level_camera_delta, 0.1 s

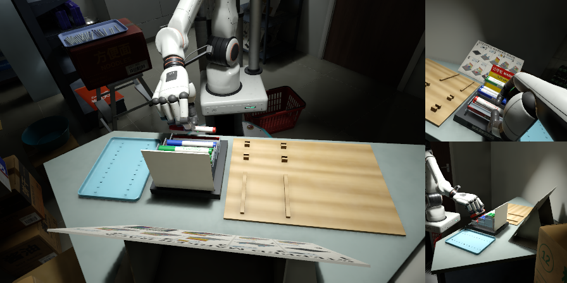R -94 512 592, 20 89 -41, -12 -39 -91, 2, tips 25 49 155, 26 81 157, 9 63 92, -15 59 82, -31 59 75. Base. Camera 593, -5 69 72, 100 7 0

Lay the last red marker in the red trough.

R508500498499499499498t500503498i501497499m500500500r500500500l501500500 B500500500
